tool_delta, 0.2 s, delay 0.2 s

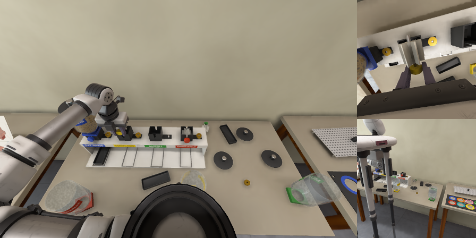R -271 509 364, -4 100 1, 100 4 -1, 28. Base. Head 1 49. Camera 734, 0 75 66, 100 0 0

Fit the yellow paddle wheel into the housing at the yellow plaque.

R503495505500500500497 B500500500
